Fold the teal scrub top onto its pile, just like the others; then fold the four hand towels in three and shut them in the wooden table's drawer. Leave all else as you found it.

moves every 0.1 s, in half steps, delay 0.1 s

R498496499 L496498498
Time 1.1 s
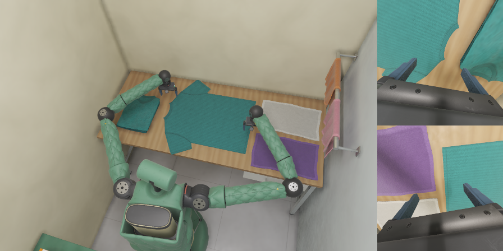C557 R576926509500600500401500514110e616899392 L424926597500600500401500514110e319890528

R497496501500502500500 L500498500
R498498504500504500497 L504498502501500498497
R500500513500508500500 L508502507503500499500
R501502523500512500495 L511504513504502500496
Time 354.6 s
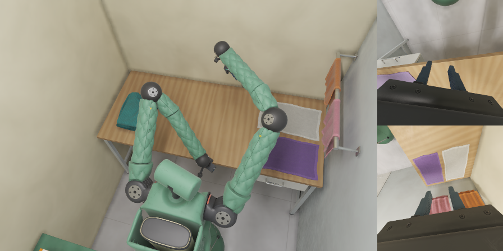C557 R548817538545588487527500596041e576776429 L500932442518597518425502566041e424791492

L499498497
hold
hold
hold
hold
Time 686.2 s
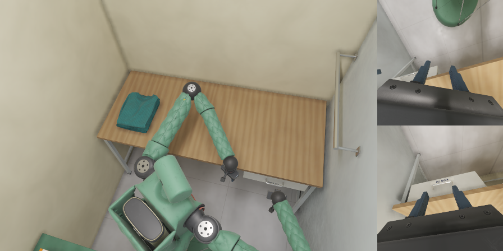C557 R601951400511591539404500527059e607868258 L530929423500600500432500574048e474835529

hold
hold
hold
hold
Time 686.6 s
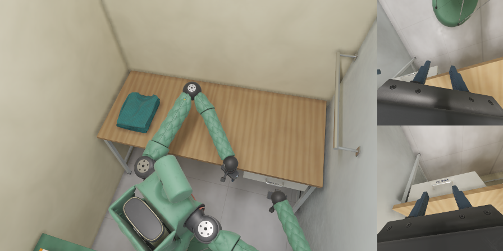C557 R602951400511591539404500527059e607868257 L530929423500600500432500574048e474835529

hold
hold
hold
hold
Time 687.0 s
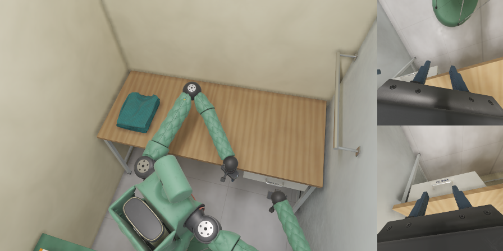C557 R602951400511591539404500527059e607868258 L530929423500600500432500574048e474835529

done
